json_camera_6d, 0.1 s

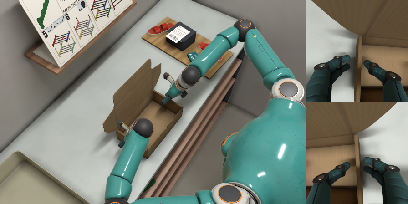R 60 -14 1370, -37 38 85, 60 -60 53, 31, tips 0 -25 145, 12 24 147, -12 23 146. L -101 156 1250, -29 28 92, 59 -71 40, 32, tips 0 25 145, 12 -24 147, -12 -24 147. Base. Camera 1195, 0 -57 -82
{"right": {"position": [0.060, -0.014, 1.370], "rotation": [-0.709, -0.705, 0.001, 0.598, -0.601, 0.530], "gripper": 0.031, "thumb": [0.000, -0.025, 0.145], "index": [0.012, 0.024, 0.147], "middle": [-0.012, 0.023, 0.146]}, "left": {"position": [-0.101, 0.156, 1.250], "rotation": [-0.757, -0.652, -0.042, 0.586, -0.706, 0.397], "gripper": 0.032, "thumb": [0.000, 0.025, 0.145], "index": [0.012, -0.024, 0.147], "middle": [-0.012, -0.024, 0.147]}, "base": [0.000, 0.000, 0.000]}

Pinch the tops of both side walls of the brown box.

{"right": {"position": [0.065, -0.020, 1.348], "rotation": [-0.753, -0.637, 0.166, 0.589, -0.539, 0.601], "gripper": 0.031, "thumb": [0.000, -0.025, 0.145], "index": [0.012, 0.024, 0.147], "middle": [-0.012, 0.023, 0.146]}, "left": {"position": [-0.092, 0.147, 1.231], "rotation": [-0.807, -0.579, 0.116, 0.583, -0.751, 0.311], "gripper": 0.032, "thumb": [0.000, 0.025, 0.146], "index": [0.012, -0.024, 0.147], "middle": [-0.012, -0.024, 0.146]}, "base": [0.000, 0.000, 0.000]}
